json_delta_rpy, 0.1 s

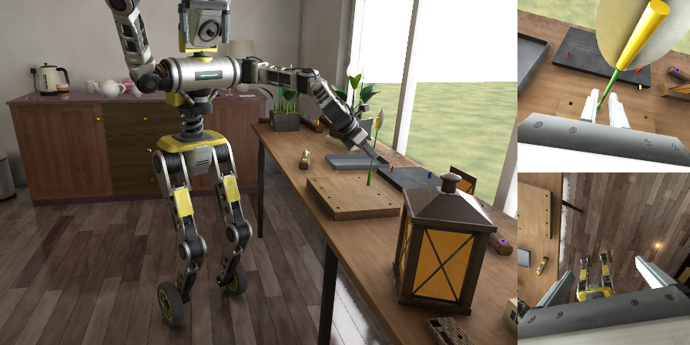R 428 -185 1303, 0 0 -100, 0 -100 0, 110. L 657 302 947, 33 64 -70, 89 -46 0, 20. Base. Camera 1354 -704 1315, -74 57 -35, 60 80 1

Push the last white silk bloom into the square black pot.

{}
